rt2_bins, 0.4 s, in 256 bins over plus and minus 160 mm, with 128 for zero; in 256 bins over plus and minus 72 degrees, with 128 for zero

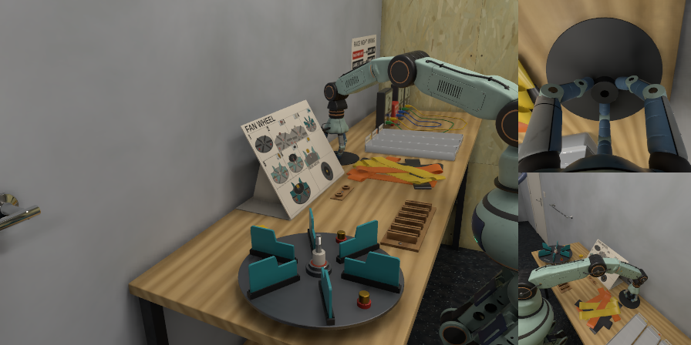R 542 -401 22, 1 0 -100, 57 -82 1, 38, tips 0 -27 147, 23 13 147, -24 14 147. Base. Camera 216 1181 529, 37 -87 -34, -93 -37 -6

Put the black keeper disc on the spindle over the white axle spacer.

0 128 128 128 128 128 128 220 128 141 121 111 118 117 145 118 118 128 128 128
